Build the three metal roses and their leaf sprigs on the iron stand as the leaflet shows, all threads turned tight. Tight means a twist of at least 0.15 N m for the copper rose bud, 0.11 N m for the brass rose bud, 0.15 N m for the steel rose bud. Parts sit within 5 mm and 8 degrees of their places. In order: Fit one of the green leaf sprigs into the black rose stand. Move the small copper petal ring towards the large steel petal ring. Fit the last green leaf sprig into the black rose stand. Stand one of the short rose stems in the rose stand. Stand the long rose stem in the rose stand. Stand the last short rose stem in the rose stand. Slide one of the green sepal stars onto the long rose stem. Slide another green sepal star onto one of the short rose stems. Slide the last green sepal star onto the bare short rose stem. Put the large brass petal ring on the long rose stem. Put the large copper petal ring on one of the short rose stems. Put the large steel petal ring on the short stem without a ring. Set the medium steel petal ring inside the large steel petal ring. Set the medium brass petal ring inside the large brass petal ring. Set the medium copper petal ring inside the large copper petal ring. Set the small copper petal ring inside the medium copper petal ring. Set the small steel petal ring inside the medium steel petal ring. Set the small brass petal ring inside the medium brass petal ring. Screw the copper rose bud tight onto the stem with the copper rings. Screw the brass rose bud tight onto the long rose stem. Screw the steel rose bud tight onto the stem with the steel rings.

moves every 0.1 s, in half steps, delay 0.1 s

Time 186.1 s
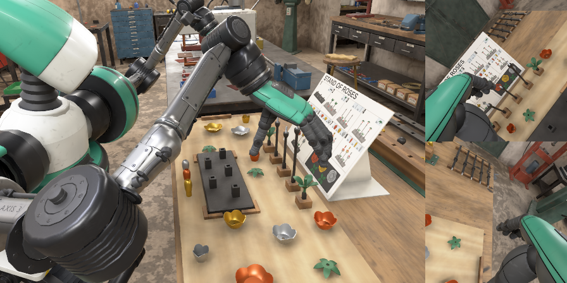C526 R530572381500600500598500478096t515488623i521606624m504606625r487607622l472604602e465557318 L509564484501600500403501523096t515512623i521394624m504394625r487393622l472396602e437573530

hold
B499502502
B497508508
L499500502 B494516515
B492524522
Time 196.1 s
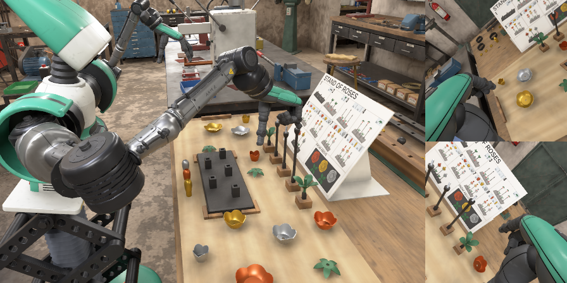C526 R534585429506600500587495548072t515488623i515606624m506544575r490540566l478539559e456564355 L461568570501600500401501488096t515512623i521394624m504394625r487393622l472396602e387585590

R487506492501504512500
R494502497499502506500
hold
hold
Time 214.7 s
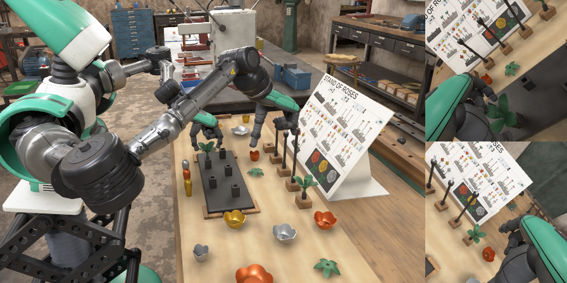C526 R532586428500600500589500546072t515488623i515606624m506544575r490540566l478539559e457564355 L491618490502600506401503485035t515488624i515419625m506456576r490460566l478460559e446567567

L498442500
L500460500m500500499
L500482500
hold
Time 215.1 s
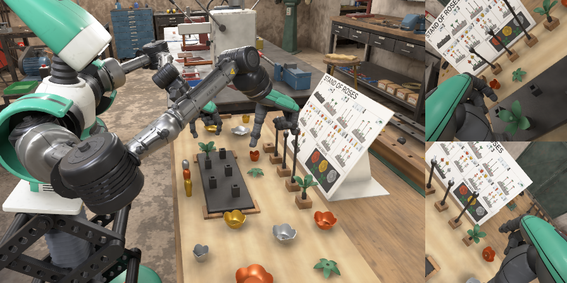C526 R532586428500600500589500546072t515488623i515606624m506544575r490540566l478539559e456564355 L491609490502600506401503485035t515488624i515419625m506456575r490460566l478461559e445563567

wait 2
Lt500502501i500496501m500500504
Lt500510501i503488501m499495522
Lt500518500i505484500m499472543
Lt500520498i506481498m499449542
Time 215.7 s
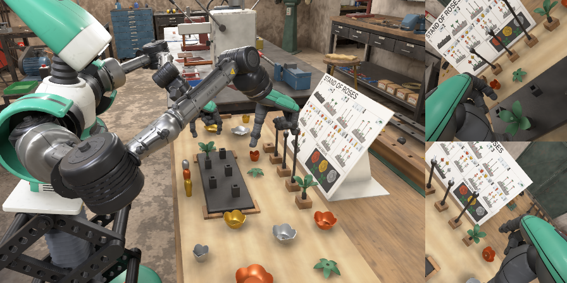C526 R532586428500600500589500546072t515488623i515606624m506544575r490540566l478539559e456564355 L490609490502600506401502485047t515495625i517410626m506454591r490460566l478461559e445563567

Lt500514498i506488498m501447524
Li504494499m502468506
Lm501485500
hold
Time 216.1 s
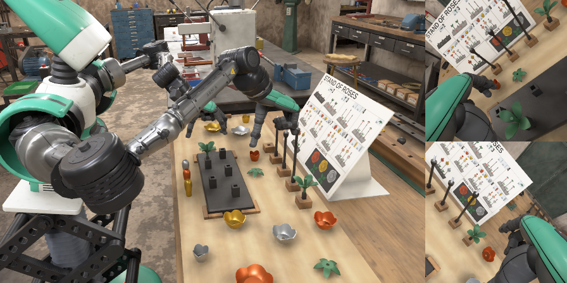C526 R532586428500600500589500546072t515488623i515606624m506544575r490540566l478539559e456564355 L490609490502600506401502485096t515512623i524394624m506398625r490460566l478461559e445563567

L500496500t500498501i500506501m500504500
L506480503500508500500t500492501i500511501m500511500
L515466508498516500500t500489501i500512500m500512500
L529472515498520500500t500487501i500511500m500512500
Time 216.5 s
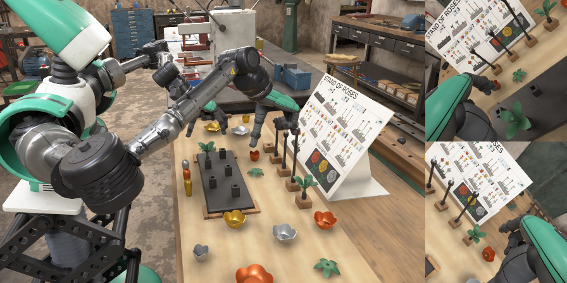C526 R532586428500600500589500546072t515488623i515606624m506544575r490540566l478539559e456564355 L491607490502600506401502489089t515508624i524404626m506403625r490460566l478461559e444562569

L538488520498522500500i500512500m500512500
L551508526498528500500i500513500m500512500
L561522529498532500500t500497498i500506500m500510500
L565532531498534502500t500492499i500505500m500505500e479524522
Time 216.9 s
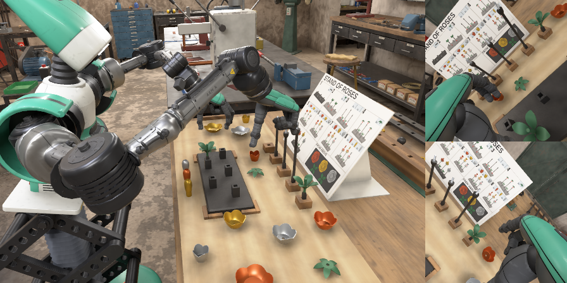C526 R532586428500600500589500546072t515488623i515606624m506544575r490540566l478539559e456564355 L500606495502600504400502507062t515496625i524419625m506418625r490460566l478461559e439566573

L565538531496534502500t500490500m500503500e482522518
L563542531496536500500t500497500i500503500m500503500
L563546529496536500500t501486499i499509499m500508498r500500498l500500499
L561548529498536500500t500496500i500501500m500499500r500500501l501500500
